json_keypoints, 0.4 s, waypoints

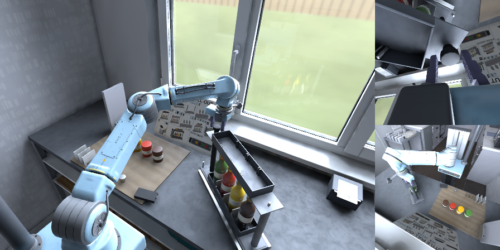R 653 -152 313, -1 0 -100, 12 99 0, 42. Base. Camera -81 -438 886, 69 43 -58, 54 -84 1
{"arm": {"points": [654.1, -153.0, 432.8, 649.9, -183.0, 312.6, 657.1, -121.9, 312.9]}, "base": [0.0, 0.0, 0.000]}

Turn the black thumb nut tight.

{"arm": {"points": [670.4, -146.5, 432.6, 691.9, -167.9, 312.5, 647.4, -125.4, 312.8]}, "base": [0.0, 0.1, 0.000]}
